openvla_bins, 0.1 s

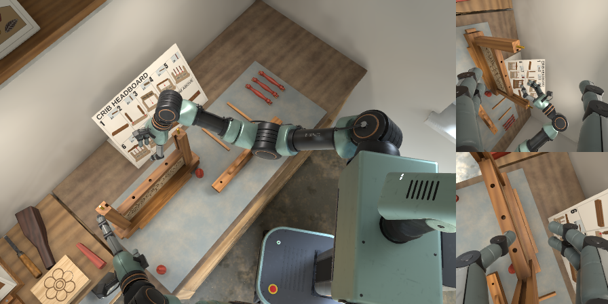R -263 -7 1217, -41 53 74, -53 -80 28, 44, tips 0 -31 146, 12 30 147, -12 30 147. L -274 217 913, -46 -42 78, -33 -74 -59, 126, tips 0 75 145, 12 -74 147, -12 -74 147. Base. Camera 1415, 0 -36 -93

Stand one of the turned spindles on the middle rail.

128 108 133 122 118 142 88 128 128 128 128 128 128 128 128 128 128 128 128 128 128 128 255 128 128 128 128 128 128 128 128 128 128 128 128
